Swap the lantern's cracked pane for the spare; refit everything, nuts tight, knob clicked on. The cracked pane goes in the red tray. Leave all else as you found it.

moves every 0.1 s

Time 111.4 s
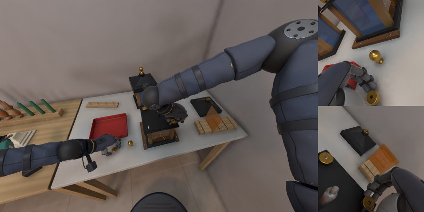C545 R514603329500600500583500556018t515530624i524564625m506563624r491541557l479540552e563519309 L436645311502600505437505422033t515477625i524429625m506429625r490460566l479461559e360559254 E500545

R501500502500446500500t502517494i499494498m500495498
R501500502500446500500t502520494i499492498m500494498r499501499l500501499e543495486 Lt500503500
R500500502500446501500t501521493m500493498r500502499
R500500502500446501500t501521493i498491498e552504480
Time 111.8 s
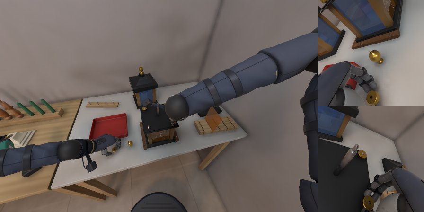C545 R514603329501600499529500596018t515531624i524564625m506563624r490542556l478541551e580517303 L436645311502600505437505422033t515477624i524429625m506429625r490460566l479461559e360559254 E500545

R500500501500446501500t501520494i498492498
R500500501501446500500t501518494i498493498m500495498e545508477
R499500501501453501500t501515495i499494498
R499501501500462501500t500512497i499495499m501497499e518497485
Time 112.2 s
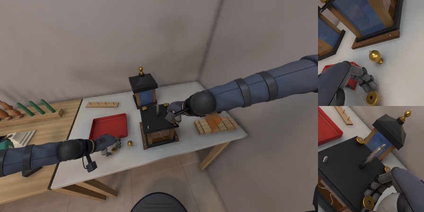C545 R514603329501600500447500585018t515531624i523564625m506563625r490543556l478541551e598519294 L436645311502600505437505422034t515478624i524429625m506429625r490460566l479461559e360559253 E500545

R499501500500467501500t500511497e503486488
R499500500500470500500t500512497e498486492
R499500501500473500500t500511497e506504498
R499500501500474501500t500510498i500495499m500497499e516526503
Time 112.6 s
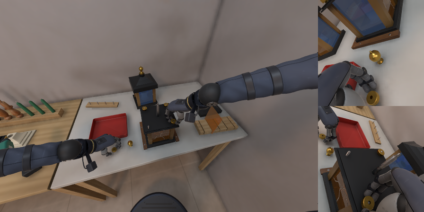C545 R514603329501600500416501554019t514530624i523564625m506564625r490543556l478541551e600516291 L436645311502600505437505422034t515478624i524429625m506429625r490460566l479461559e360559253 E500545

R499500501500474501500t500509498i500497499m500498499e521541506 Lt500502501
R499501501500474500500t500508498i500498499e519546507
R499501500500470500500t500506498i500499499m500499499r500500501l500500501
R499500500500465500500t500505499i500499500m500499500r500499502l501500502
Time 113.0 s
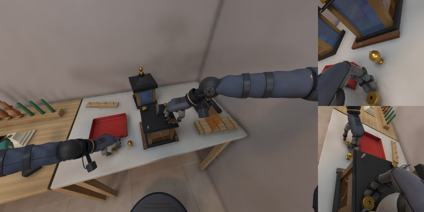C545 R514603329500600500402500518019t514530624i524565625m506564625r490543556l478541551e606533294 L436644311502600505437505422034t515478625i524429625m506429625r490460566l479461559e359559253 E500545

R499500500500461500500t500507498i499497499l501499502
R499501500500455500500t501512497i499495499m500495499e482522520
R499501500500449500500t501516495i499493498m500493497 Lt501502500
R499501500500446500500r500501499l500501499e464515527
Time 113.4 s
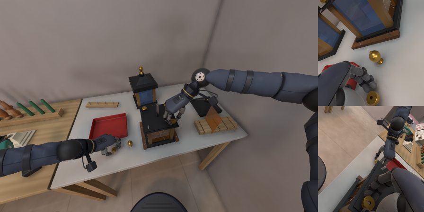C545 R514603329500600500411500455018t514531624i524564625m506564625r490542558l479540553e600544302 L436644311502600505437505422034t515478625i524429625m506429625r490460566l479461559e360559253 E500545

R499501500500446500500t501514496m500494498r500501498
R499500500500446499500i499495499e456503523
R499500499500446499500t501513496l500500499
R499501499501447499500m500495498e457498516
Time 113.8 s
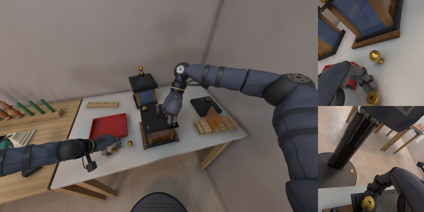C545 R514603329499600500460499408018t514531624i524564625m506564625r490543556l478542552e582547311 L436644311502600505437505422034t515478624i524429625m506429625r490460566l479461559e360559253 E500545

R500501500501447499500t501511497i499496499m500496499 Lt501501501
R500500500501446499500t501510497i499498499m500497499e463487508 Lt500501501
R500501500501451499500t501509498e465472504
R500501500501470498500m500498499
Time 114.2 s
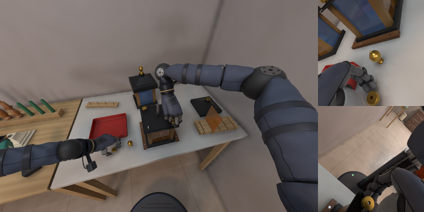C545 R513603329499600499543500410019t514530624i523564625m507564625r490543556l478541551e567542315 L436645311502600505437505422034t515478625i524429625m506429625r490460566l479461559e360559253 E500545

R501500500t500511497i500496499m500496498
Rt500515496i500495499m499495498
hold
Lt500501500
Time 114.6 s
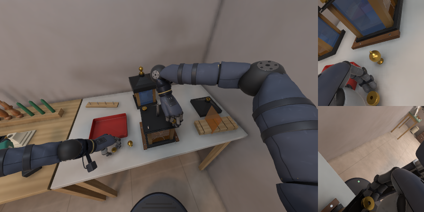C545 R513603328500600499552499414018t514530624i524563625m506563625r490543556l478541551e565540315 L436645311502600504437505422034t515478625i524429625m506429625r490460566l479461559e360559253 E500545

R501498500i499496499
R501497500t501513497m500496499e500495499
R501497500t501511497i499497499m500497499e500495499
Rt501509497i499498499m500498499e500496499
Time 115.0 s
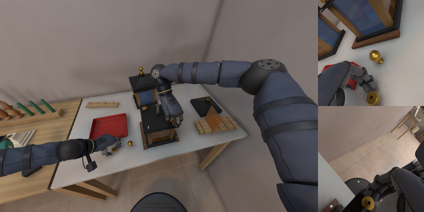C545 R514602329500600499552499414019t514530625i524564625m506564625r490543556l478541551e565539315 L436645311502600504437505422034t515478624i524429625m506429625r490460566l479461559e360559253 E500545

Rt500507498i499499500
Rt500506499i500499500m501499500r500500501l501500501
R501498500t500511497i500497499m500497499r500499502l501500502 L499500499
R501489500t501516495i499494498m500494498r500500501 L499487499
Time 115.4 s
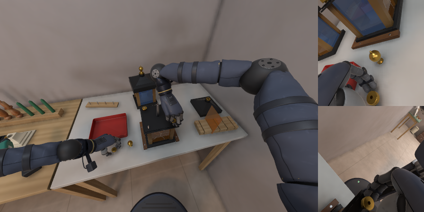C545 R514602328500600499552499414019t514530625i524564625m506564625r490542557l479541552e565538315 L436644311502600504437504422033t515478624i524429625m506429625r490460566l479461559e360559253 E500545

R501481501501502500500t501514496i499496499m500495498l500501500 L500472500501502500500
R503480500501507500500t501511497r499501498l500500499 L504460503501508500500t500499500
R505485501501514500500t501511497i499495499 L508457507500515500500t500499500
R506493503501521500500m500494498l500500499e514495496 L512457511499522500500
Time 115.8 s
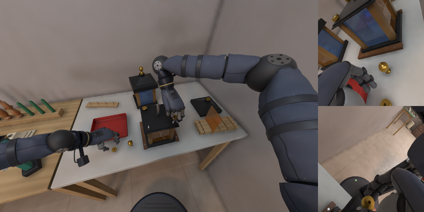C545 R514595329500600500546500411018t514531624i524565625m506565625r490543557l478542552e568535314 L437632312502600505431505427034t515478625i524429625m506429625r490460566l479461559e359556249 E500545

R507499504500526500500e518496495 L514459514499526501500
R508502504500531500500e522500495 L516458515499529501500e506489526
R510502504500535500500e528502493 L517455515499532500500e510488533
R511502503500537500500t501510498m500495498e532502490 L519459515498534500500
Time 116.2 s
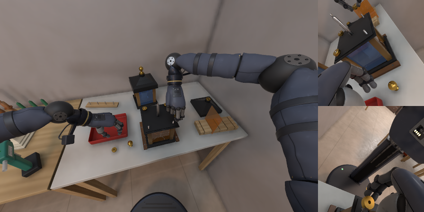C545 R518595330500600500500500400018t514531624i524565625m506565626r489543556l478542551e577535311 L444612319502600503407503464033t515478625i524429625m506429625r490460566l479461559e361551258 E500545

R510501503500537500500t501509498i499495499e533502488 L520466517499536500500
R510501503500537501500e533500486 L521475518499537500500
R510501504500537501500t501508498i500497499m500497499e534498483 L520482518499538500500
R510500503500537501500t501506498i500498499r500500501e534498481 L520487518500538501500
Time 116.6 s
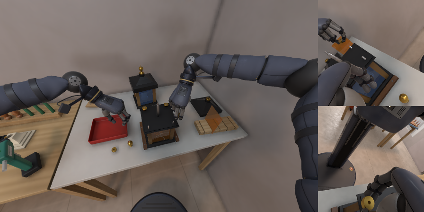C545 R522595332500600500447500415019t514531624i524565625m506564625r489543556l478542551e591535305 L452600326503600500402503518033t515478625i524429625m506429625r490460566l479461559e371546279 E500545

R510500503500536500500t501505499m500498500r500499502l501499502e532498480 L520491518500538501500
R510500503500536500500t500504499i499499500m500498499r500499503e530495478 L521494518500538501500
R510500503500537501500t500507498i499496499m500496498l501499502e529494476 L521497518500539501500
R510499503500537501500t501510498i499495499m500494498r501500500e528493474 L520500519500539501500
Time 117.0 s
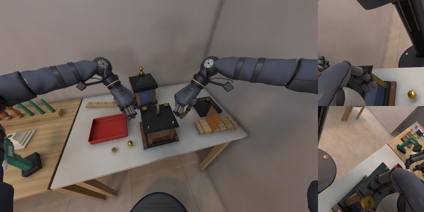C545 R525595333501600500414500449020t514531624i524566625m506565626r490542559l478541553e604533296 L459597333502600499422502562033t515478625i524429625m506429625r490460566l479461559e389544299 E500545

R510500503500537500500r500501498l500501499e525492474 L520500519501539501500
R510500503500537500500t501512497i499494499m499494498 L521501518501539501500e557497530
R509500502500536500500t501510497i499496499m499495498r500501498l500501498e520496476 L520501518501539501500e558496525
R509502502500535500500t500507498i500497499m500497499e517497479 L520501519501539501500e559498518
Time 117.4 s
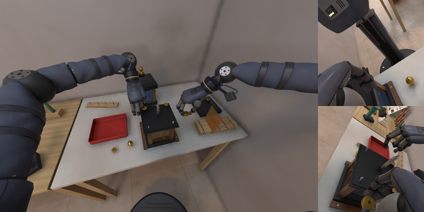C545 R530596335500600500400500507018t514531624i524565625m506564625r490543557l478542552e613530286 L469597342501600498476502597033t515478625i524429625m506429625r490460566l479461559e413544312 E500545

R509504503500535500500t500505498i500498499e514498482 L520501519501539501500e558500513
R508506503500533500500t500504499m500498499r500499501l501499502e511501485 L518502517502535501500e550496510
R507509502500532500500t500503499i499499500m500498499r500499503e510507490 L514503514502529501500e542489503
R507512502500530500500t501507498i499497499m500496498l501499503e508510494 L508502509501519501500e528488499
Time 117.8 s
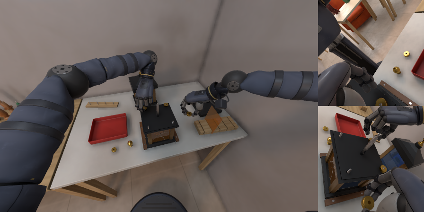C545 R534599336500600500416500554020t514530624i524565625m506565625r490542558l479541553e618531280 L477598349500600499526501596033t515478625i524429625m506429625r490460566l479461559e435542316 E500545

R506516502500528500500t501511497i499495499m500494498r500500501l500500501e504508498 L503501504e512493499
R505521503501525500500t501514496i499493498m500493497r499500498l500501499
R504528503501521500500t501517495i499492498m500492497 L498501501501500500500
R504538502500516500500m500492497r500501498l500501498
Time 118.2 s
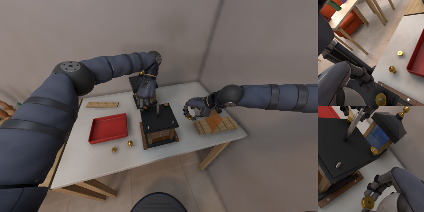C545 R536608337500600500440500580018t514531624i524565625m506564625r490542558l478541553e619535281 L478598350499600500533500594033t515478625i524429625m506429625r490460566l479461559e439541316 E500545

R503546501500511500500r500501498
R502552501500507500500t501514496i499493498l500500499e493527516
R502554501500506500500t501512496i499494498m500494498
R501548500500505500500t501511497i499495499m500495498
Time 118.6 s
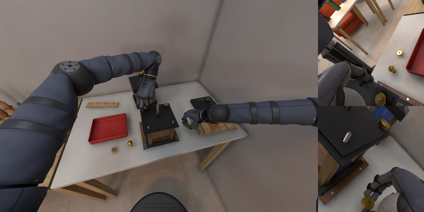C545 R537629337500600499451500587018t514531624i524564625m506564625r490543556l478542551e616546287 L478598350499600500533500594033t515478625i524429625m506429625r490460566l479461559e438540316 E500545

R501539500501504500500t501509497i499496499
R501525500t501509498
hold
R500501500t501510497
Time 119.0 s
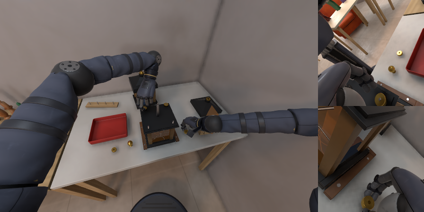C545 R538640337500600500454500589019t514531624i524565625m507564625r490543556l478542551e616554288 L478598350499600500533500594033t515478625i524429625m506429625r490460566l479461559e438540316 E500545

Rt501511497i499495499
Rt501510497
hold
hold
Rt501509498i499496499
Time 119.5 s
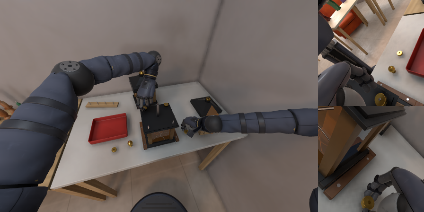C545 R538640337500600500454500589018t514531624i524565625m507564625r490543556l478542551e616554288 L478598350499600500533500594033t515478625i524429625m506429625r490460566l479461559e438540316 E500545

R500499499
hold
R500499500t501509498
Rt501508498m500497499
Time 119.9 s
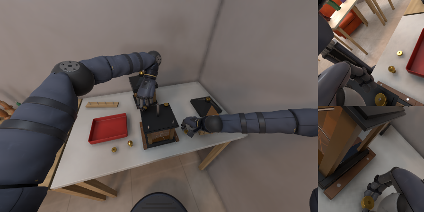C545 R538640337500600500454500589019t514531624i524565625m507564625r490543556l478542551e616554288 L478598350499600500533500594033t515478625i524429625m506429625r490460566l479461559e438540316 E500545

R500501500500501500500t501507498i500497499 L500501500t500498499m500499500
R500505500t501506498i500498499m500498499r500500501l501500501 L499506500500500499500t500493499i500502500m500502500r500500499
R500509500500500502500r500499502 L498512501t500499500i500499500m500499501
R501510500i499497499m500496499l501499502 L498514501t500493498i500504499m500503499l500500499
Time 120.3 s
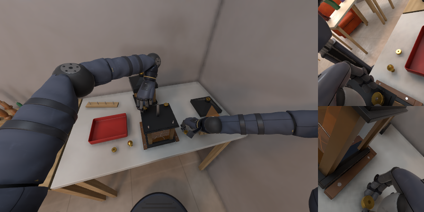C545 R538643337498600500455499589019t515531624i524565625m507565625r490542557l478542552e616556288 L477602350500600500533500594029t515474624i524430625m506429625r490460566l479461559e438542317 E500545

R501510499499500502500t501510497i499494498m499494498 L500512500t500503500i500500501m500501500l500500501
Rt501516495i498491498m499491497 L500507499i500500501m500501500
R500502499500500501500t502520493i498490497m499490496r500501499l500501499 L500502499t500504501i500499500l500500501
Rt501517495i499492498m500492497r500501498
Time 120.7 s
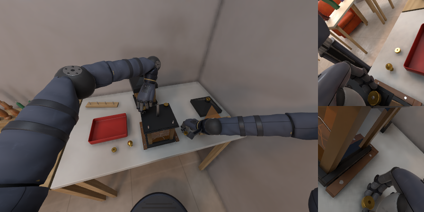C545 R538645337496600500455499589017t515532624i524564625m505564625r490543558l478541552e616558288 L477604350500600500533500594031t515476624i524431625m506430625r490460566l479461560e437544317 E500545

R500500500t501511497i499495499m500495498l500500499 Lt500496500i500506499m500504500
Rt500503500i500498500m500498500r500499500l500499501 Lt500495500i500504500
Rt500499500i500501500m500501500r500499501 Li500504500m500505500
Rt500498500i500502500m500502500 Lt500501500m500502500
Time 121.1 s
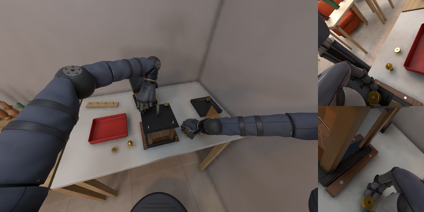C545 R538645337496600500455499589021t514530624i524565625m506565625r490542558l478541553e616558288 L477604350500600500533500594023t515473624i524435625m506435625r490460566l479461560e438544317 E500545

Rt500497500i500504500m500504500r500500501 Lt501487497i499505499m500505498r500500499l500500498
Rt500495500i500505500m500505500 Lt503467487i498515495m500514494r500500497l500500497
Rt500494500m500505500r500498503l500500502 Lt506452474i497523490m499521489l501500497
Rt501494500r500497504l500500503 Lt507453472i497524489m499521488r500500497l501499497
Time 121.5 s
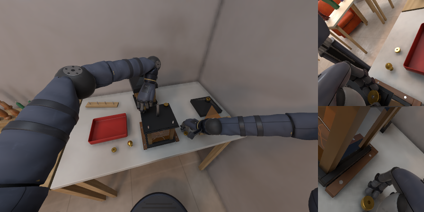C545 R538645337496600500455499589029t514526624i524570625m506570625r490541559l478541554e616558288 L477604350500600500533500594017t514469624i524437625m506438624r491460563l479461557e438544317 E500545

Rt501495500l500500503 Lt508454473i496525489m499522488r500500497
Rt501496500m501501500r500500502 Lt507459478i493522491m502517492l500500498
Rr500500502l500500502 Lt506465483i494519493m503513495r500500497l500500498
Rt500499500r500500502 Lt502469486i500519493m502510496l500500498
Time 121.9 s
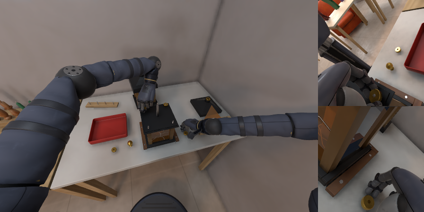C545 R538645337496600500455499589036t515521624i524571625m507572625r490539563l478540557e616558288 L478604350500600500533500594015t518469624i524435625m505442623r491460560l479460554e438544317 E500545

Rt500501500r500500502 Lt499476491i499515495m500505498r500499497l500499498
Rr500501502l501499502 Lt498483495i498511497m501501500l500499498
Rt500502500r500501502 Lt498488497i499509498m501500500r499499498l500499498
Lt499491498i499507498m501500500r499499499
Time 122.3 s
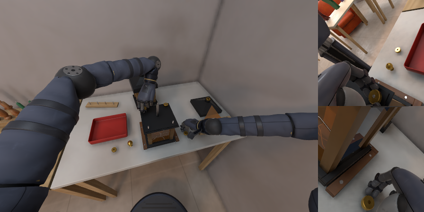C545 R538645337496600500455499589034t515522624i524571625m507572625r490540566l479540559e616558288 L478604350500600500533500594017t514470624i524436626m506439624r490459557l478459552e438544317 E500545

Lt500493498i499505498m500499500l500499499
Lt501494498r500498499
Lt502490497i498508498m500502499
L499500500t503483495i498511497m500506498r500499500
Lt504477492i498514496m500509497
L499500500500495500500t505471488i498516494m500511495
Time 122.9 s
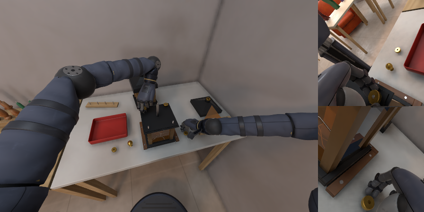C545 R538645337496600500455499589034t515522624i524571625m507572625r490540566l479539559e616558288 L477604350500600500533500594017t514470624i524437625m506439624r490457556l478458551e437544317 E500545

L499500500500476500500t505470488i497517494m500511495e489501500
L499500500500457500500t505472489i497516494m500510496
L498500500500448499500t506474490i497515494m499509496r500499499e464500497
L498500500500447499500t506477492i497513496m499507497
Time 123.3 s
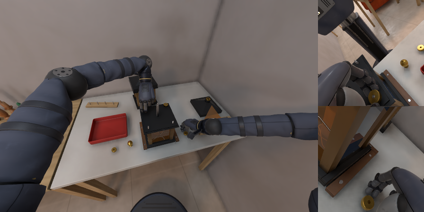C545 R538645337496600500455499589034t515522624i524571625m507572625r490540566l479539559e616558288 L477604350500600500482500598016t512469624i524437625m506439624r490457556l478458551e429545316 E500545

L499500500500446500500t507481494i497511497m500506498e452496489
L499500499500446499500t507483495i498509497m500504498
L499500499500446499500t505485496m500503499e450490481
L499500499499446499500t504487496i499508497m500502499
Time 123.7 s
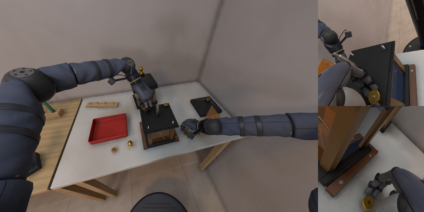C545 R538645337496600500455499589034t515522624i524571625m507572625r490540566l479539559e616558288 L477604350499600501418499558017t514470624i524436625m506439624r490457556l478458551e409542310 E500545

L500500498499446499500i498509497e461480476
L500500498500447499500t504483495i498511497m500505499
L501500498500450499500t505476492i498514495m500508497e483464478
Re498497502 L501500498500453499500t506471489i497517494m500510496
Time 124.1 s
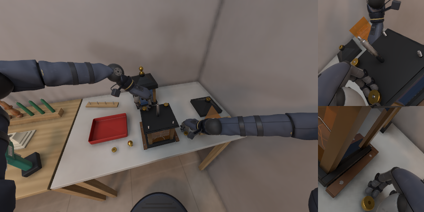C545 R538645337496600500455499589034t515522624i524571625m507572625r490540566l479539559e616558288 L477604351499600500401499486017t514470624i524437625m506439624r490457556l478458551e397531301 E500545

L502500498500463499500t506472489i497516494m500509496
L502500498500476499500t506474491i497515495m500507497
L502500498500483500500t506476491i498514495m500506497
L502500498500484500500t506479493i499511496m500505498
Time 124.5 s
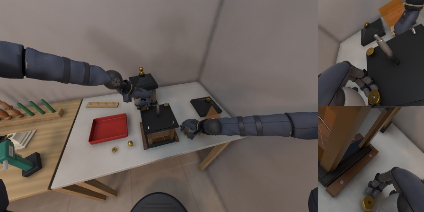C545 R538645337496600500455499589034t515522624i524571625m507572625r490540566l479539559e616558288 L477604350500600500415500447017t514470624i523437625m506440624r490457556l478458551e403515297 E500545

L502500498500484500500t506482494i499510497m500503499e524474494
L502500498500484500500t506484495i498509497e515486496
L502500498500484500500t506485496m500503499e509492498
L502500498500483500500e509493499
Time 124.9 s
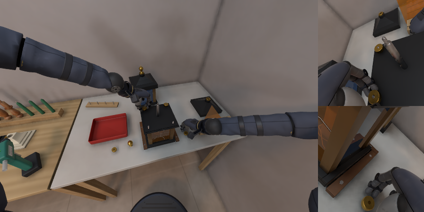C545 R538645337496600500455499589034t515522624i524571625m507572625r490540566l479539559e616557288 L477604350500600500430500429017t515470624i523436625m506439624r490457556l478458551e410507295 E500545

L502501498499482500500t506482494i499512496m500504498e504498501
L503501499500481500500t505480494m500505498e496508504
L503500499500480500500t505479493i498513496m500506498e490515506
L503500499500480499500t506477492i497514496m500506498e490517507
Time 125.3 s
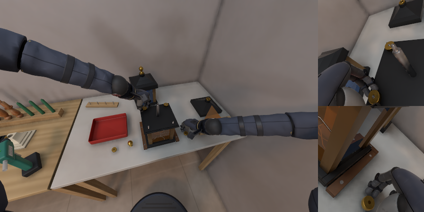C545 R538645337496600500455499589034t515522624i524571625m507572625r490540566l479539559e616557288 L477604350500600500451500413017t514470624i524437625m506439624r490457556l478458551e408509296 E500545

L503501499500473499500e493523512
L503500499500460500500t506478493i498513496e500530519
L503500500500450500500t506480493m500504498
L503501500500447500500t506482494i499511496
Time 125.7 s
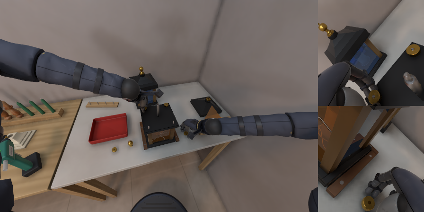C545 R538645337497600500455499589034t515522624i524571625m507572625r490540566l479539559e616557288 L477604350501600500503500400017t515470624i523437625m506440624r490457556l478458551e410518302 E500545

L503500501500447500500t505484495i499509497m500502499
L503500501500446500500t505485496i499509497e547503515
L503500501500446500500t505484495e550502512
L503500502500447501500t506482494i498511496m500503499
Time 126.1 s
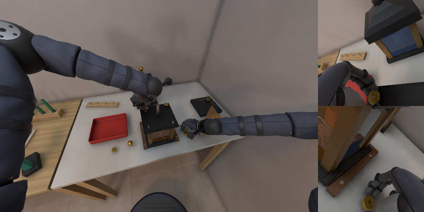C545 R538645337497600500455499589034t515522624i524571625m507572625r490540566l479539559e616557288 L477604350501600500573499431018t515471624i524437625m506439624r490457556l478458551e428519309 E500545

L502500502499447501500e538512510
L501501502500446500500t506480494i498512496m500505499
L501501502500446500500t506477492i498514495m500507497
L501500502500446500500t507476492e520520507
